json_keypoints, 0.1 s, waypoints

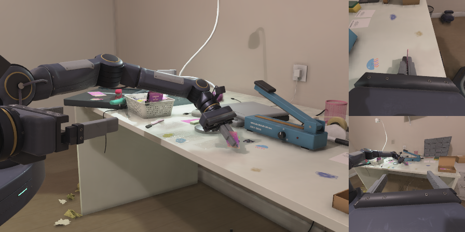R 401 -87 985, 37 93 -7, 93 -37 -2, 110. L 618 510 778, 59 -52 -61, -73 -68 -13, 2. Camera 651 -592 1120, -19 95 -23, 98 20 0
{"right": {"points": [357.4, -198.1, 993.4, 340.8, -62.8, 986.1, 461.7, -110.6, 983.5]}, "left": {"points": [546.5, 572.5, 851.1, 609.8, 502.1, 776.6, 625.7, 516.9, 779.3]}}

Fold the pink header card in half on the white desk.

{"right": {"points": [357.6, -197.9, 993.1, 341.0, -62.6, 985.9, 461.9, -110.5, 983.4]}, "left": {"points": [545.9, 566.7, 852.6, 620.5, 503.6, 782.0, 635.9, 519.0, 788.2]}}
